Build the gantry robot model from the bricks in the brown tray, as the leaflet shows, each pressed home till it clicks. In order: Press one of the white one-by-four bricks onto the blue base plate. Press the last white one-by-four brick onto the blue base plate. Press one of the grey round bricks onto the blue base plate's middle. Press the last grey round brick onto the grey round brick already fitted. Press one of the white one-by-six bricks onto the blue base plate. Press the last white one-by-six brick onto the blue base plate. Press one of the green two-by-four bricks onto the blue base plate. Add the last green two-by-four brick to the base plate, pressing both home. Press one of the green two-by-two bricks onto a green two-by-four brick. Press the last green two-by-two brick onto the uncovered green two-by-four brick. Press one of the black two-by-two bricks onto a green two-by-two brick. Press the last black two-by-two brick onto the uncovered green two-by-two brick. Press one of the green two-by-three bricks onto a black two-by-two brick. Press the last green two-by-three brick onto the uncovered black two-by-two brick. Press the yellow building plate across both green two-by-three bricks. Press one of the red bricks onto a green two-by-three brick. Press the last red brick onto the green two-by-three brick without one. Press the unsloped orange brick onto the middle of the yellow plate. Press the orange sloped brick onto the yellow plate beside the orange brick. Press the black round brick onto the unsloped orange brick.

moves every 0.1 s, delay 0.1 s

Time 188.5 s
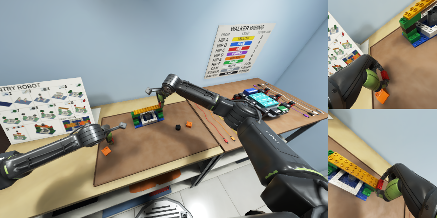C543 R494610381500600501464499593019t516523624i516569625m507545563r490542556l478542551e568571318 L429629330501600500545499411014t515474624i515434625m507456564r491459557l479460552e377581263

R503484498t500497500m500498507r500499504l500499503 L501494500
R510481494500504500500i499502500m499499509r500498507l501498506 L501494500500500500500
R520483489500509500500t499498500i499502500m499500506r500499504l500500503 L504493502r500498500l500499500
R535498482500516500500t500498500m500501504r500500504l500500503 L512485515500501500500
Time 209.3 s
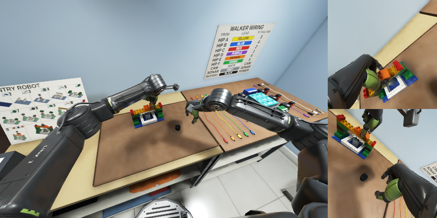C543 R534608351499600500465499594027t515518624i515575625m507543574r490540566l479539559e611570292 L481607375487599494528498404014t516473624i516433625m507455563r490457556l478458551e433566307

L497502498501497501500
L497503498
L498502499
L498501498
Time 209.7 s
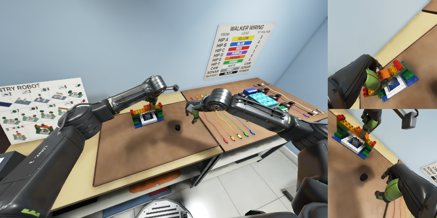C543 R534608351499600500465499594027t515518624i515575625m507543574r490540566l479539559e611570292 L481609375486599495531499405014t516473624i516433625m507455563r490457556l478458551e433567307

hold
L498500499
hold
L499500498
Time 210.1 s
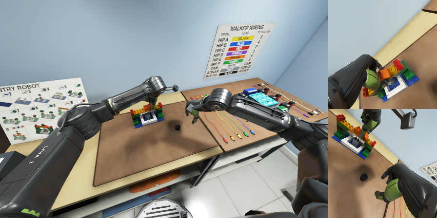C543 R534608351499600500465499594027t515518624i515575625m507543574r490540566l479539559e610570292 L480609375486599495531499405014t516473624i516433625m507455563r490457556l478458551e433567307

L500500497
L499501498
L499501499
L499501500
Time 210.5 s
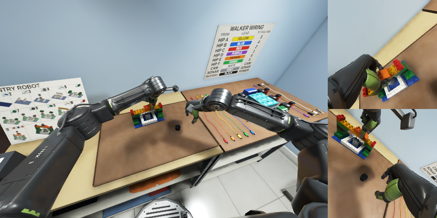C543 R534608351499600500465499594027t515518624i515575625m507543574r490540566l479539559e611570292 L480609375486599495531499405014t516473624i516433625m507455563r490457556l478458551e433567307

L499502499
L499504499
L499506499
L499508499
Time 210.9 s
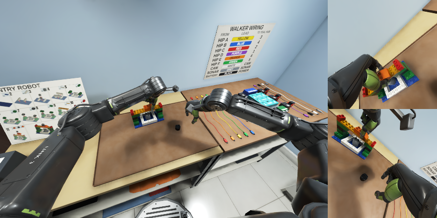C543 R534608351499600500465499594027t515518624i515575625m507543574r490540566l479539559e610570293 L480609375486599495531500405014t516473624i516433625m507455563r490457556l478458551e433567307

L498508499
L498508499
L498509499
L497508499
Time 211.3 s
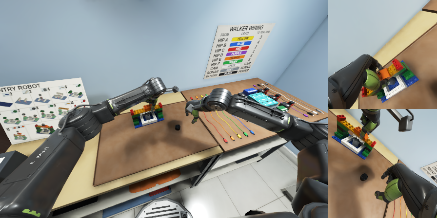C543 R533608351499600500465499594027t515518624i515575625m507543574r490540566l479539559e610570293 L480610376486599495531500405014t516473624i515433625m507455563r490457556l478458551e433568307

L497506499
L498500499
L499497499
L500497499
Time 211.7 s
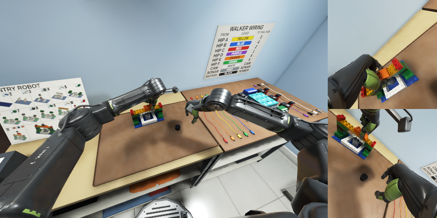C543 R533609351499600500465499594027t515518624i515575625m507543574r490540566l479539559e610570293 L480611375486599495531499405014t516473624i516433625m507455563r490457556l478458551e433568307

hold
hold
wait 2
L499497499
hold
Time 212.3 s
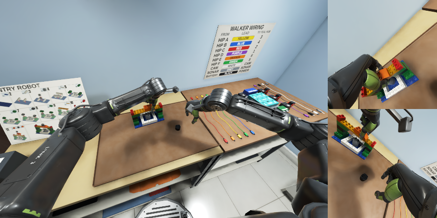C543 R534608351499600500465499594027t515518624i515575625m507543574r490540566l479539559e611570292 L480611375486599495531499405014t516473624i516433625m507455563r490457556l478458551e433568306

L499497499
hold
hold
hold
R497500499 L500497498t500489497i501512497
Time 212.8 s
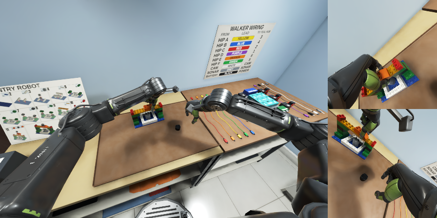C543 R534608351499600500465499594027t515518624i515575625m507543574r490540566l479539559e611570292 L480610375486599495531499405014t516473624i516433625m507455563r490457556l478458551e433568306

R496502499 Lt501500500i500501500
R495502499 L500496499t500502500i500498500
R495502500 L499495499t500504500i500496500
R493505500 L499490499t499505500i500494500m500501503r500501502l500501501
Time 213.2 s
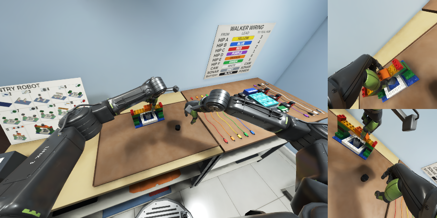C543 R532609351499600500465499594027t515518624i515575625m507543574r490540566l479539559e610571293 L481609375486599495531499405018t516476624i515431626m507455563r490457556l478458551e433568307

R490509501 L498485498500501499500t499505500m500501506r500503503l501503503
R487511501 L492477495500504499500t499503500r500502506l500501504
R487512501 L482472491499508498500m499500506r500501504l500501503
R487511500 L465476484499515496500m499500506r500500503l500499504e449492489
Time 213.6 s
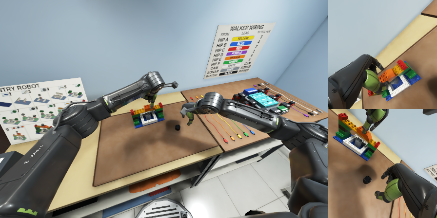C543 R528614352499600500465499594027t515518624i515575625m507543574r490540566l479539559e607573295 L478602374487599495527499404025t515481624i515426626m507456568r490460560l478460554e431565307

R488510500 L452485477499522495500r500500502l501501504
R488510500 L445492473499525494500r500500502l501501504
R489510501500500499500 L445494472499526494500r500500502
R491510501e492503506 L447495473499526494500r500500502
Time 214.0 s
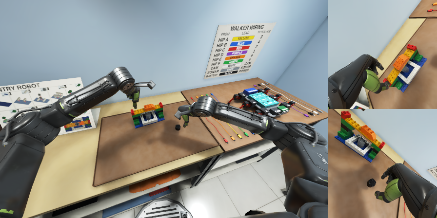C543 R523619352499600500465500594027t515518624i515575625m507543574r490540566l479539559e604577298 L459596365493600498495497400025t515481624i515425626m506456574r490460563l479461559e405564298

R493508501 L450495475500525495500r500500502
R494506500 L457496479500521496500
R496505499 L465496482500517496500
R498504500 L477498488500511497500
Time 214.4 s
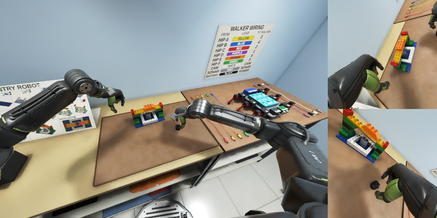C543 R521622353500600500465500594027t515518624i515575625m507543574r490540566l479539559e601578300 L440594355499600500462499407025t515481624i515425626m506456574r490460565l479461560e384566280

R498503500 L486500493501507498500
L494501496
hold
hold
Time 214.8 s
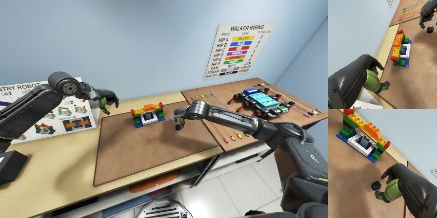C543 R520624353500600500465500594027t515518624i515575625m507543574r490540566l479539559e600579300 L434594353501600501454501411025t515481624i515425626m506456574r490460566l479461560e378567273

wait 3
R501499499 L501500500
hold
R501499499 L501500499
hold
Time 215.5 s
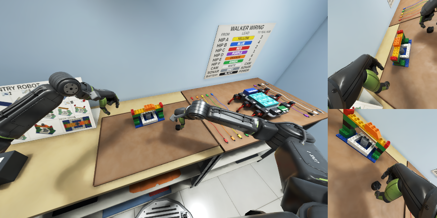C543 R520624353500600500465500594027t515518624i515575625m507543574r490540566l479539559e600579300 L434594353501600501454501411025t515481624i515425626m506456574r490460566l479461560e378567273

hold
R500504500
R500509500500500501500
R500512500
R500513500t500505500i500495500
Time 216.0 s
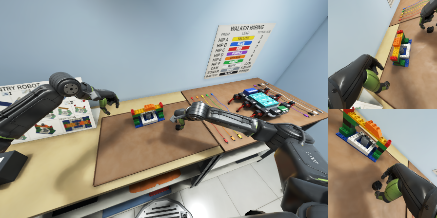C543 R520626353499600500465500593027t515518624i515575625m507543574r490540566l479539559e600580300 L434595353501600501454501411025t515481624i515425626m506456574r490460566l479461560e378567273

R500510499
R500506499t500505500i500495500
Rt500504500i500495500
Rt500504500i500495500
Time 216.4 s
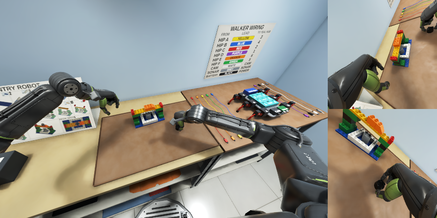C543 R520631353499600500465500594019t515523624i515570625m507543574r490540566l479539559e600582299 L434595353501600501454501411025t515481624i515425626m506456574r490460566l479461560e378567273

Rt500504500i500495500
Rt500503499i500496499
Rt501511497i502488497m500500498r500500498l500500498
Rt501520494i503481493m500500497r500500497l501500497
R500498499t501522494i503479493m500500497
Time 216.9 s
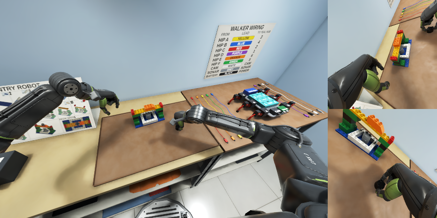C543 R520630353499600500465500593016t516524624i515567625m507543574r490540565l479539559e600582299 L434595353501600501454501411025t515481624i515425626m506456574r490460566l479461560e378567273

R497492501t502522494i503478493m500500497r500500497l501501497
R493483503501499500500i503479493m500500497r500500497
R485470505501497500500m500500497l500500498
R478459508500496500500m500500497r500500497l500500498
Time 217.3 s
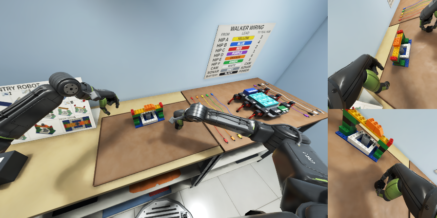C543 R518627354499600500464499593014t515526624i516566625m507543570r490540561l479540555e599581300 L434595353501600501454501411025t515481624i515425626m506456574r490460566l479461560e378567273

R472451511499495500500e476478524
R467449513499494500500t502522493m500500497r500501497l500501498
R461453515500493500500
R455462517500492500500m500500497l500501498
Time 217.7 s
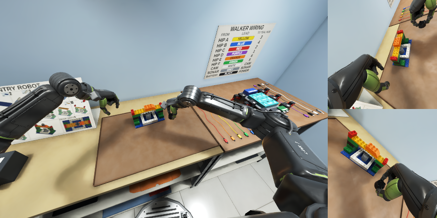C543 R507609359499600500458500591014t515526624i515566625m507543566r491540558l479540553e589573310 L434595353501600501454501411025t515481624i515425626m506456574r490460566l479461560e378567273

R450476520500491500500m500501498r499501499
R447488522501491500500
R452497519501492500500
R461502515501493501500m500501499r500501499l500501500
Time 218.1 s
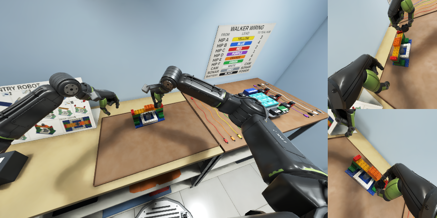C543 R486598368500600499446501584015t515526624i515566625m507544563r490542557l479541551e568567318 L434595353501600501454501411025t515481624i515425626m506456574r490460566l479461560e379567273

R476507510501495501500e475498503
R489510505
R498507502
hold
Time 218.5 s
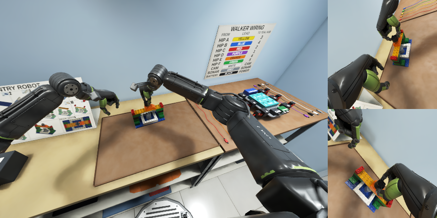C543 R474600373500600499440501580015t515526624i515566625m507545562r490542556l478542551e557566320 L435595353501600501454501411025t515481624i515425626m506456574r490460566l479461560e379567272

hold
R501499499
hold
R501501499500500501500
R502504499
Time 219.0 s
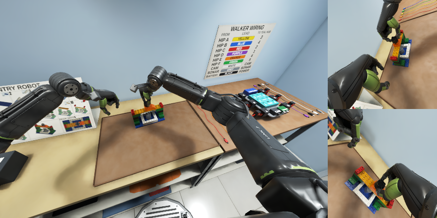C543 R473601373500600499440500580015t515526624i515566625m507545562r490542556l478542551e556567320 L435595353501600501454501411025t515481624i515425626m506456574r490460566l479461560e379567272

R502504500
R502502500
R501500499
R500500499
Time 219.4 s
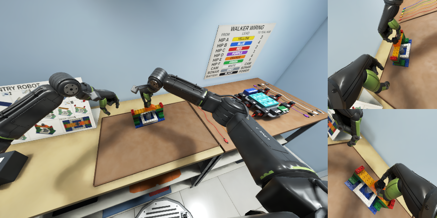C543 R474603373499600499440500580015t515526624i515566625m507545562r490543556l478542551e557568320 L434595353501600501454501411025t515481624i515425626m506456574r490460566l479461560e379567272

R500500498
R502499498
hold
R503500499
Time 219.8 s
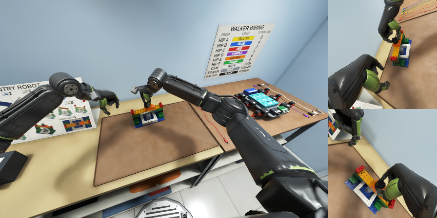C543 R473603373499600499440500580015t515526624i515566625m507545562r490542556l478542551e557568320 L435595353501600501454501411025t515481624i515425626m506456574r490460566l479461560e379567272

R502500500
R501500501
R501501500
R501502499
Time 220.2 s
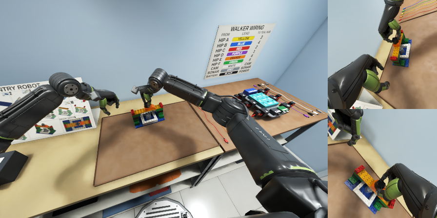C543 R474603373499600499440500580015t516526624i515566625m507545562r490543556l478542551e557568320 L435595353501600501454501411025t515481624i515425626m506456574r490460566l479461560e379567273

R501504499
R501506499
R502507499
R502509500
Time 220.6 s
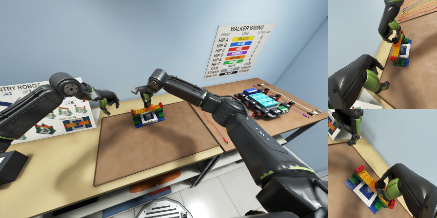C543 R473604373498600500440499580015t515526624i515566625m507545562r490543556l478542551e557568320 L434595353501600501454501411025t515481624i515425626m506456574r490460566l479461560e379567273

R502510500
R502509500
hold
hold
